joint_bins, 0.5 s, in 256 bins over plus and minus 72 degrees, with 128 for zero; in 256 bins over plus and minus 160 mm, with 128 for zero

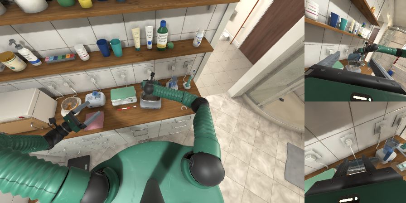R joints 30 106 86 89 25 -74 82, 714 -101 1097, 75 -16 -65, -20 -98 0, 50. L joints 62 51 11 117 72 81 22, 451 289 1241, 64 -76 -7, -75 -64 13, 110. Torso joints 887. Base. Camera 99 -8 1857, 48 -8 -87, -16 -99 0

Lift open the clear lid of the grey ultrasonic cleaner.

128 128 128 129 128 127 128 150 128 128 128 128 128 128 128 255 128 128 128 128
